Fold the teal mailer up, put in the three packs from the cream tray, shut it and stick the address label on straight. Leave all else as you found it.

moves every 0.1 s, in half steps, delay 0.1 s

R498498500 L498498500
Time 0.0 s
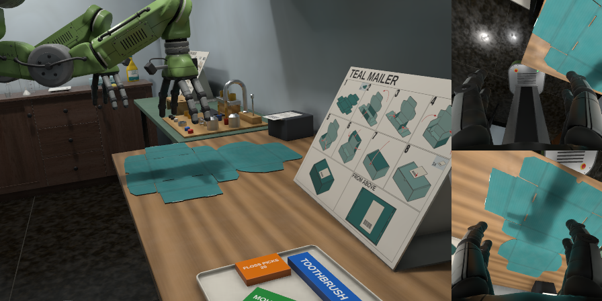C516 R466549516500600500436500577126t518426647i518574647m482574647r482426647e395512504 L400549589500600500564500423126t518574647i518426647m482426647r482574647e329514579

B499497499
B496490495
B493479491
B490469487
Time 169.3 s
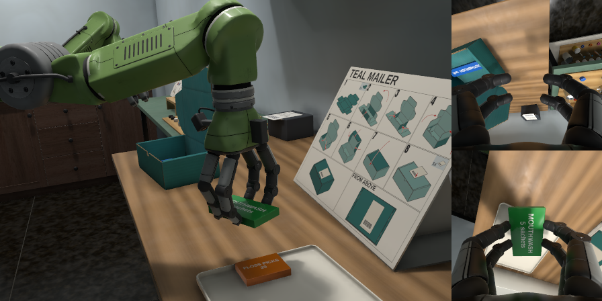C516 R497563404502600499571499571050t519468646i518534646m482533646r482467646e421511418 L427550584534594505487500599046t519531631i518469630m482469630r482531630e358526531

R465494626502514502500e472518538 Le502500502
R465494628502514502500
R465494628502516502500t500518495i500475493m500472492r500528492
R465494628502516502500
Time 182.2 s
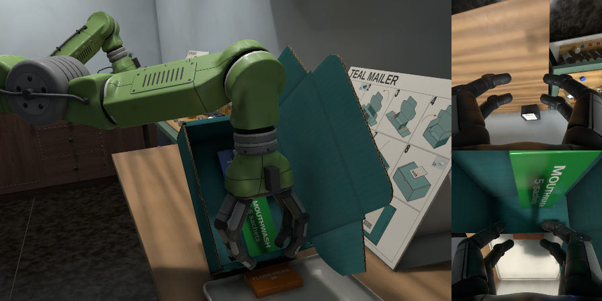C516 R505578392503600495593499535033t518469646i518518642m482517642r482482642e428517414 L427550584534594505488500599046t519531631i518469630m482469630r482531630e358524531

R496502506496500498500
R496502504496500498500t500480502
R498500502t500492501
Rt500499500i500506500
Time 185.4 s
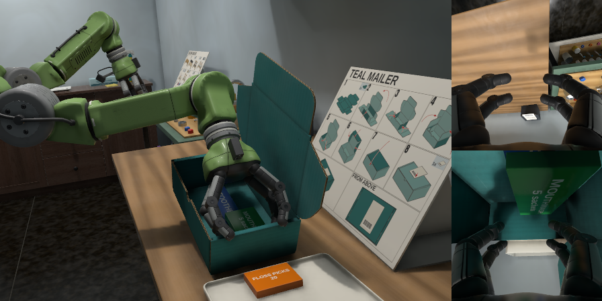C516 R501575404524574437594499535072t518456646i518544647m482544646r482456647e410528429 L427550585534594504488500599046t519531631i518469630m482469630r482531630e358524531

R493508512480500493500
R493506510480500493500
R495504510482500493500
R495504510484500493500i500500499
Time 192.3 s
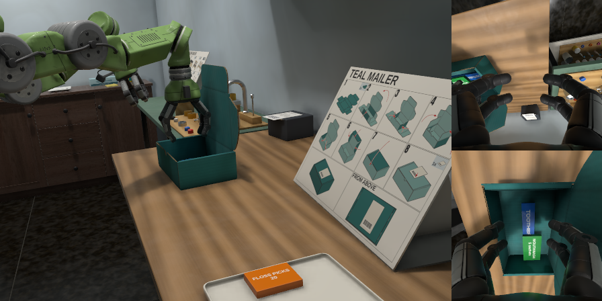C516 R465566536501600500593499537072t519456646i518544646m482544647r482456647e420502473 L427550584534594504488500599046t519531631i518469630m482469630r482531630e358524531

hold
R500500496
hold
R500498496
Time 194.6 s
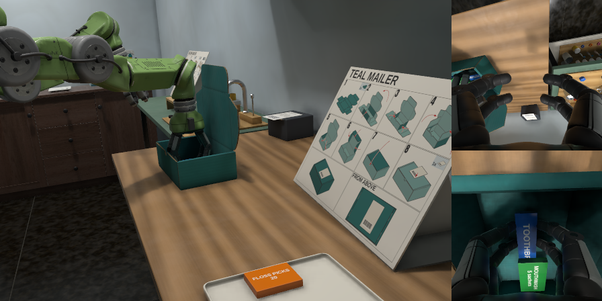C516 R466587538501600500593499537029t519477646i518523646m482523646r482477646e421509475 L427550585534594504488500599046t519531631i518469630m482469630r482531630e357523530

R494498506t500513496i500481494m500481493r500519494
R494498508i500480493m500480492r500520493
R496498508t500514495i500479492m500478492r500521492
R496498508t500515495i500478492r500522492
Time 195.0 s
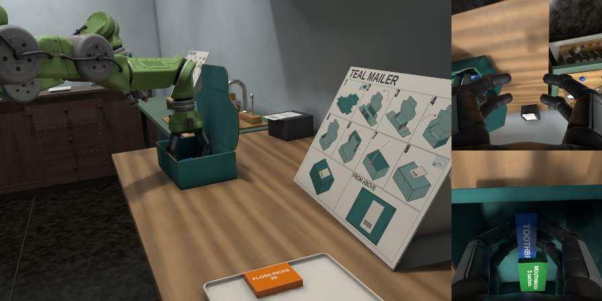C516 R465587539501600500593499537029t519478646i518522646m482522646r482478646e421508476 L427550585534594504488500599046t519531631i518469630m482469630r482531630e357523530

R496498506t500516494i500477491m500476491r500523491
R496498502t500517493i500476490m500475490r500525490
Rt500518493i500474489m500474489
Rr500526489
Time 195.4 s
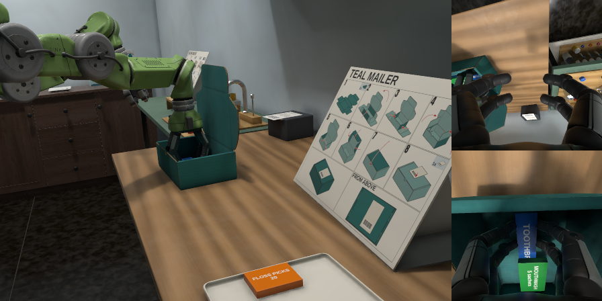C516 R464587541501600500593499537028t519478646i518522646m482522646r482478646e422508478 L427550585534594504488500599046t519531631i518469630m482469630r482531630e357523530

hold
hold
hold
R500496496
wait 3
Rt500510497i500485495m500485495r500515495
Rt500501500i500498500m500498500r500502500
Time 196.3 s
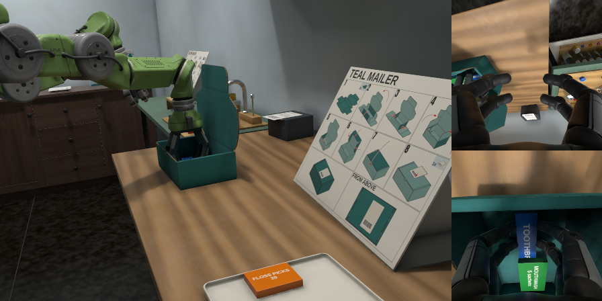C516 R465587541501600500593499537031t519477646i518523646m482523646r482477646e422508478 L427550585534594504488500599046t519531631i518469630m482469630r482531630e357523530

Rt500499500i500501500m500501500r500499500
Rt500499500i500501500m500501500r500499500
Rt500498500i500501500m500501500r500499500
Rt500498500i500502500m500502500r500498500
Rt500492500i500508500m500509500r500492500
Rt500487500i500514500m500514500r500485500
Rt500483500i500518500m500518500r500482500
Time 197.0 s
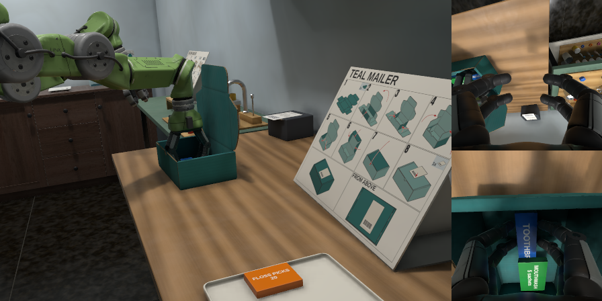C516 R465587541501600500593499537042t519471646i518529646m482529647r482471646e422508478 L427550585534594504488500599046t519531631i518469630m482469630r482531630e357523530

R498498498t500482500i500519500m500519500r500481500
Rt500484500i500517500m500516500r500484500
Rm500511500r500489500
hold
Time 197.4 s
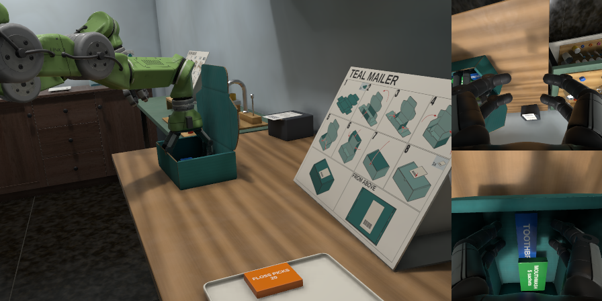C516 R464587541501600500593499537087t519448647i518551647m482551647r482449647e422508478 L427550585534594504488500599046t519531631i518469630m482469630r482531630e357523530

hold
hold
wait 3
R498482496
R496448496e496494494
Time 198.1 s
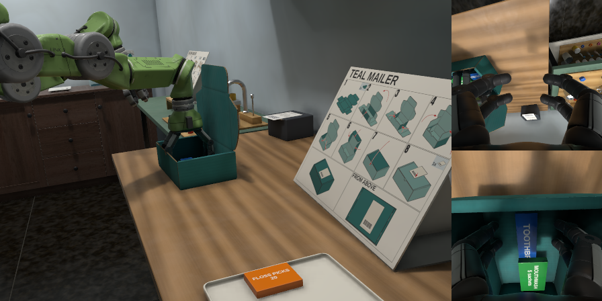C516 R464586541501600500593499536090t519447646i518553646m482553647r482447647e421507477 L427550585534594504488500599046t519531631i518469630m482469630r482531630e357523530

R494414492e493486488
R491390484
R502398460
R521442417498500502500
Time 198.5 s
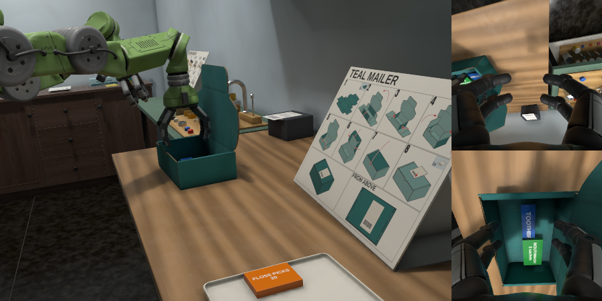C516 R464565537502600501593498537091t519447646i518553646m482553647r482447647e419503472 L427551585534594504488500599046t519531631i518469630m482469630r482531630e357523530

R537478386
R545494373
R545496373
R543496375
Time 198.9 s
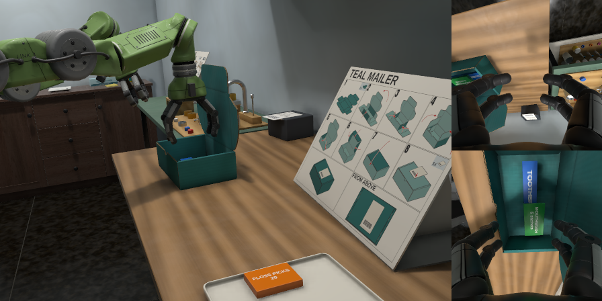C516 R473562512501600501593498537091t519447646i518553646m482553647r482447647e417506456 L427550584534594504488500599046t519531631i518469630m482469630r482531630e357523530

R543496375e499516442
R541494373e499514446
R541494371e499510450
R539494372e499508454
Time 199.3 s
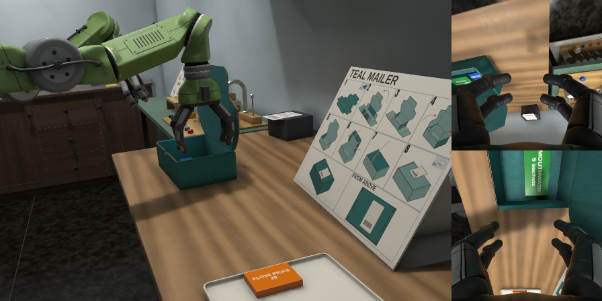C516 R481561488501600501593498537091t519447646i518553646m482553647r482447647e416509446 L427550585534594504488500599046t519531631i518469630m482469630r482531630e357523530

R535498372498502500500e499508456
R533502372e502508460
R531506372498502500500
R531508372498502500500
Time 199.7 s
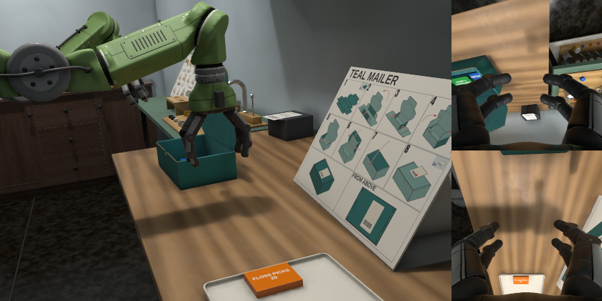C516 R489561457501600501593499536091t519447646i518553646m482553647r482447647e416511434 L427550584534594504488500599046t519531631i518469630m482469630r482531630e357523531

R531506372498502500500
R531506372
R531504372498502498500
R531506372
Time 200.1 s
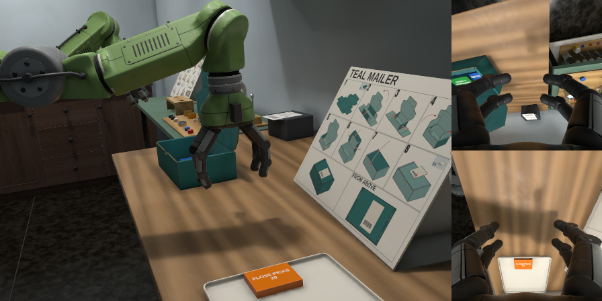C516 R496563429501600501594499534091t519447646i518553646m482553647r482447647e420512426 L427550584534594504488500599046t519531631i518469630m482469630r482531630e357523531

R531506374498502500500
R531506372498504500500
R531508374
R529516378498502498500
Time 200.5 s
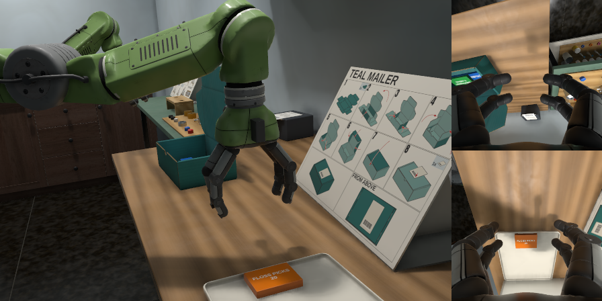C516 R503564405500600501594500533091t519447646i518553646m482553647r482447647e426512419 L427550584534594504488500599046t519531631i518469630m482469630r482531630e357523531

R522532403
R511556445
R503560480
R500532496
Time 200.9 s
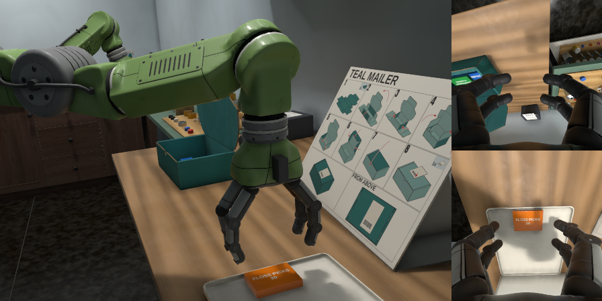C516 R507575388500600501595500532091t519447646i518553646m482553647r482447647e433514410 L427550584534594505488500599046t519531631i518469630m482469630r482531630e357523531

hold
hold
hold
hold
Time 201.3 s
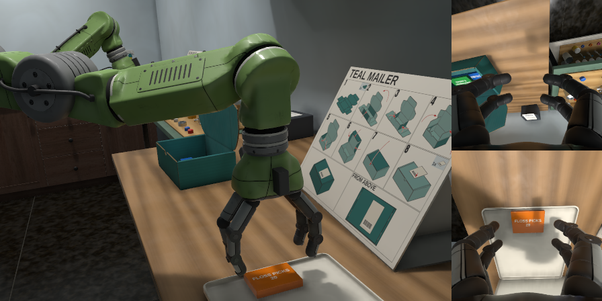C516 R507576388501600500595499532091t519447646i518553646m482553647r482447647e433515410 L427550584534594505488500599046t519531631i518469630m482469630r482531630e357523531

hold
R498500502
hold
R496498502
hold
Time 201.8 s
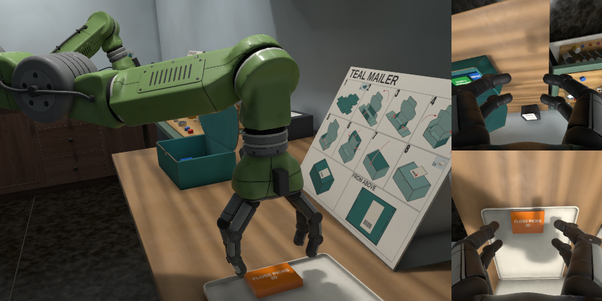C516 R507576388501600500595499532091t519447646i518553646m482553647r482447647e432515410 L427550584534594505488500599046t519531631i518469630m482469630r482531630e357523531

hold
R498516502e500496502 Le500490500
R496534504
R496538504
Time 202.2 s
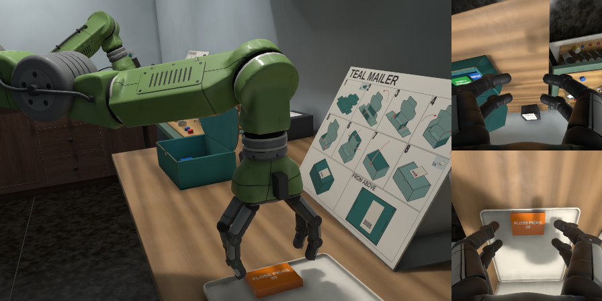C516 R507580389501600500595499532091t519447646i518553646m482553647r482447647e432515410 L427550584534594505488500599046t519531631i518469630m482469630r482531630e357522530

R496536504
R496528502 L498498500
R496520502
R498508500
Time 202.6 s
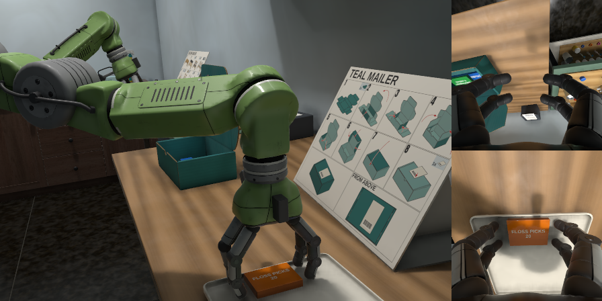C516 R507587389500600500595499532091t519447646i518553646m482553647r482447647e432517411 L427550584534594505488500599046t519531631i518469630m482469630r482531630e357522530

R498500500
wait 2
Rt500507500i500497500m500498500r500503500
Rt500509500i500491500m500492500r500509500
Rt500509500i500487500m500489500r500513500
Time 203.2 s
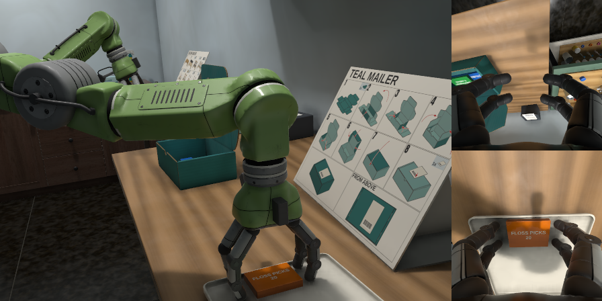C516 R507587389501600500595499532082t519452647i518551646m482552647r482448646e432518411 L427550584534594505488500599046t519531631i518469630m482469630r482531630e357522530

Rt500508500i500489500m500488500r500512500
Ri500495500m500495500r500506500
Rt500492500i500500501m500495500r500505500
Rt500498500i500490499m500491499r500509500
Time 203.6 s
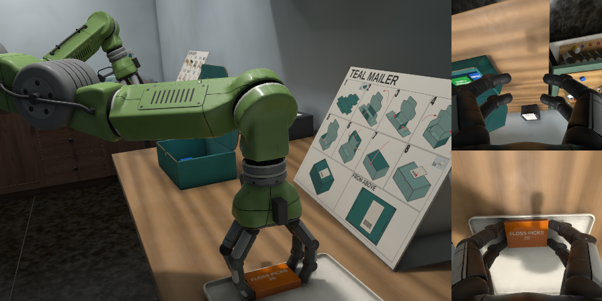C516 R507587389501600500595499532070t519457647i518543646m482544647r482457646e432518411 L427550584534594505488500599046t519531631i518469630m482469630r482531630e357522530

Rt500511499i500474496m500475496r500525496
Rt500526496i500460489m500462490r500539490
Rt500526495i500460487m500460488r500543487
Rt500523496i500465489m500465490r500540489
Rt500519497i500470492m500470493r500535492
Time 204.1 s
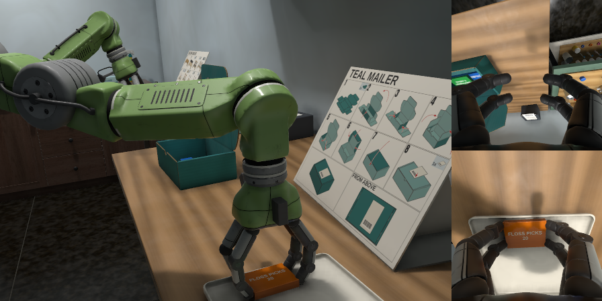C516 R507587389501600500595499532065t519456646i518537646m482539646r482458646e432518411 L427550584534594505488500599046t519531631i518469630m482469630r482531630e357522530

Rt500515498i500475494m500475494r500530494
Rt500513499i500478496m500478496r500527496
Rt500511499i500480496m500480496r500524496
Ri500481497m500482497r500524497
Rm500481497
Ri500480496m500480496r500525496
hold
R496500504t500512499i500478496m500479496r500526496
R495500510
R491500519
R489500523
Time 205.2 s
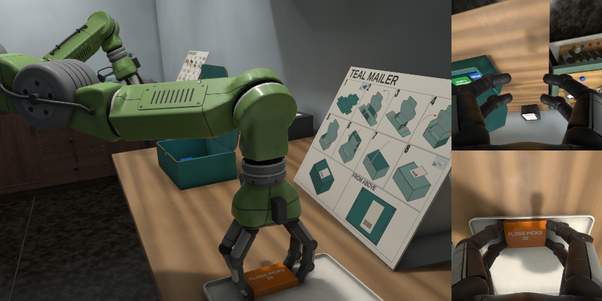C516 R506587391501600500595499532065t519456646i518538646m482539646r482458646e431518412 L427550584534594505488500599046t519531631i518469630m482469630r482531630e357522530

R489500525
R491500525
R491500525
R491500523
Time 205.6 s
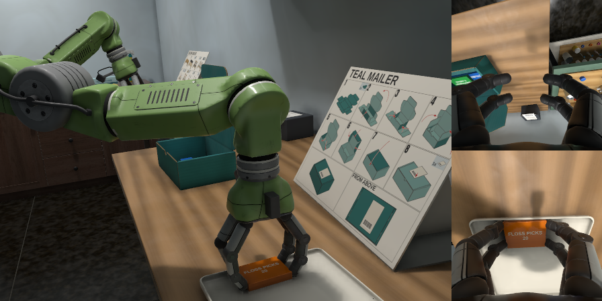C516 R504587396501600500595499532065t519456646i518538646m482539646r482458646e429519414 L427550584534594505488500599046t519531631i518469630m482469630r482531630e357522530

R493500514
hold
hold
hold
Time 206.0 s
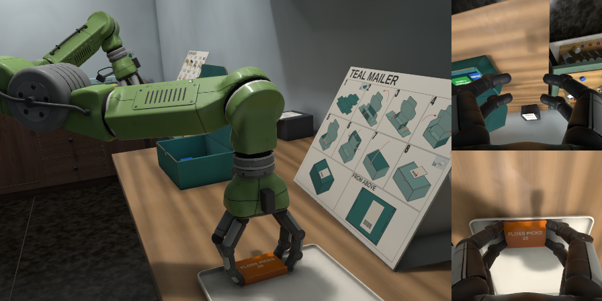C516 R504587398501600500595499532065t519456646i518538646m482539646r482458646e428519415 L427550584534594505488500599046t519531631i518469630m482469630r482531630e357522530

R498476498
R498448498
R498412504
R493394518
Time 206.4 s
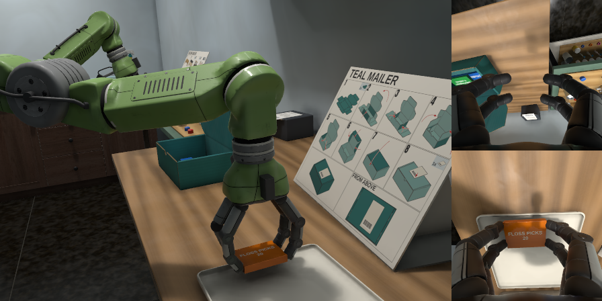C516 R504577398501600500595499532065t519456646i518538646m482539646r482458646e427515415 L427550584534594505488500599046t519531631i518469630m482469630r482531630e357522530

R483414559
R476450600
R471476622500498502500e472496542
R471486626e474500542
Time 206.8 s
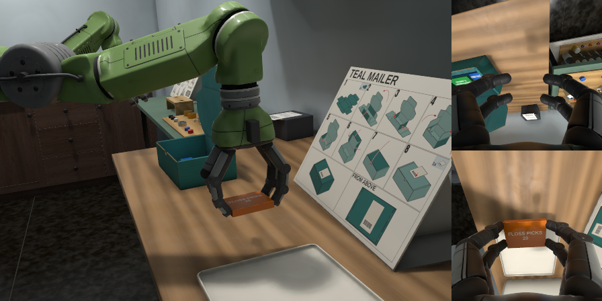C516 R499564417502600500595499533065t519456646i518538646m482539646r482458646e422511422 L427550584534594505487500599046t519531631i518469630m482469630r482531630e357522530

R469492628502496502500e478498539
R469492626
R469492626502498500500
R469492626502498500500e494504538 Le500498502
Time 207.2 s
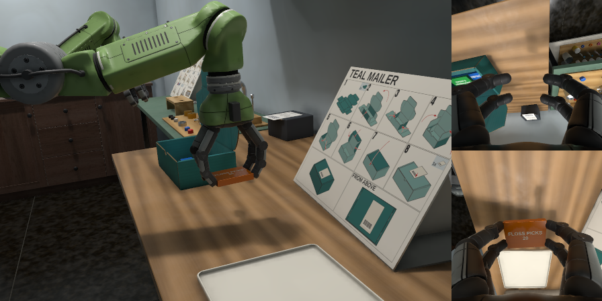C516 R494562441501600500594499534065t519456646i518538646m482539646r482458646e418511428 L427550584534594504487500599046t519531631i518469630m482469630r482531630e357522530

R469494626e500502540
R471494628502498502500e504494542
R469494628e507490546
R465496626502498500500 Le504504502
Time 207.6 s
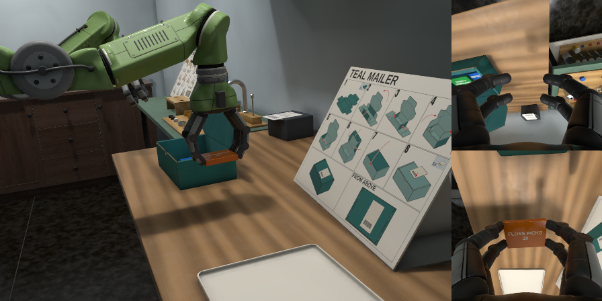C516 R487561469501600500593499535065t519456646i518538646m482539646r482458646e417510437 L427550584534594505487500599046t519531631i518469630m482469630r482531630e357521530

R463500624
R461504620
R460504612
R460506604
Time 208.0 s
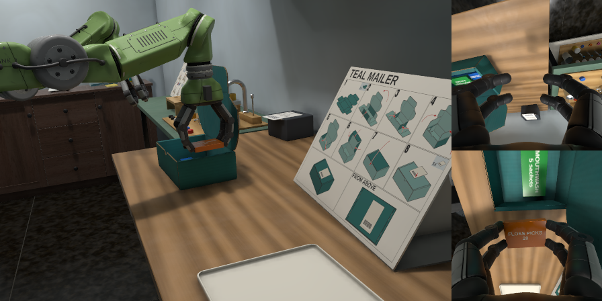C516 R480562496501600500593499536065t519456646i518538646m482539646r482458646e418508448 L427550585534594505487500599046t519531631i518469630m482469630r482531630e357522530

R464506600
R464504598
R464504596
R463504594
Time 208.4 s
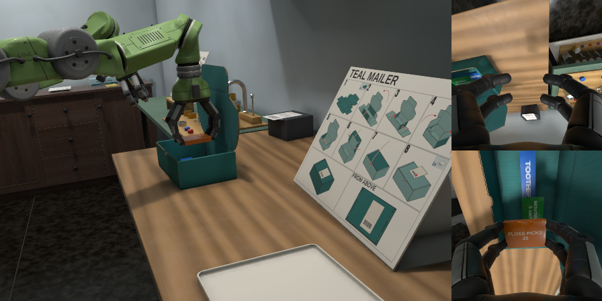C516 R472563518501600500593499536065t519456646i518538646m482539646r482458646e419505459 L427550585534594505487500599046t519531631i518469630m482469630r482531630e357522530

R463504594
R465502588
R479500553
R493498516
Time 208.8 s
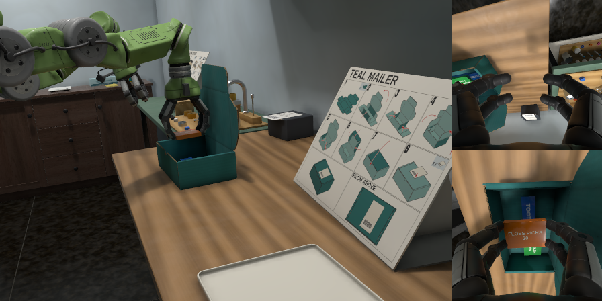C516 R464564538501600499593500536065t519456646i518538646m482539646r482458646e420500474 L427550585534594504487500599046t519531631i518469630m482469630r482531630e357522530

hold
hold
hold
hold
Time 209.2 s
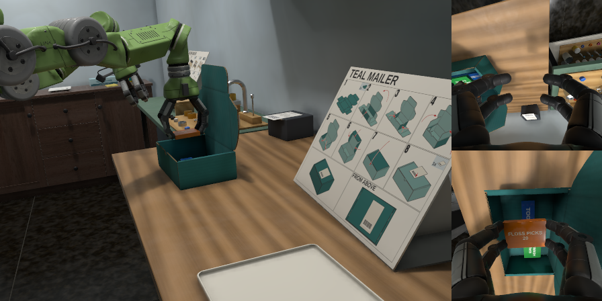C516 R464564538501600501593499536065t519456646i518538646m482539646r482458646e420500474 L427550584534594504488500599046t519531631i518469630m482469630r482531630e357522530

hold
R500500498
hold
R500498496
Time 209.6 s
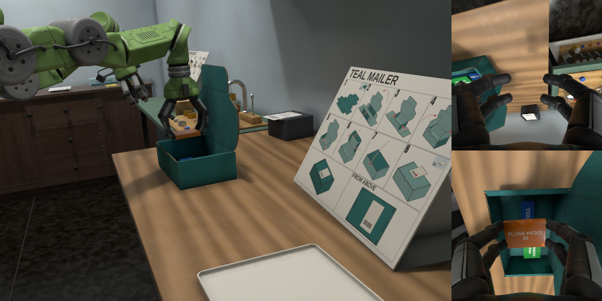C516 R464565539501600501593499536065t519456646i518538646m482539646r482458646e420500474 L427550585534594504488500599046t519531631i518469630m482469630r482531630e357522530

hold
R500498496
R500514498
R502542498
